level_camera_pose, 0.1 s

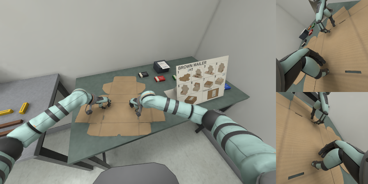R -19 566 369, 0 100 3, -72 -2 70, 26, tips 19 19 105, 18 58 105, 3 58 105. L -209 565 377, 0 100 4, -77 3 -64, 18, tips 13 -25 103, 18 -55 105, 4 -56 105. Base. Head -5 42. Camera 591, 1 74 67, 100 -1 0
R495642342500600503428498570026t500500500i500500500m500500500 L448641344500600504423503436018t500500500i500500500m500500500 B500500500 E500500

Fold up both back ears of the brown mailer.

R498636345497600505428494570025t494502500i499500500 L445636347503600505423506437024t500504501i500497500m500498500
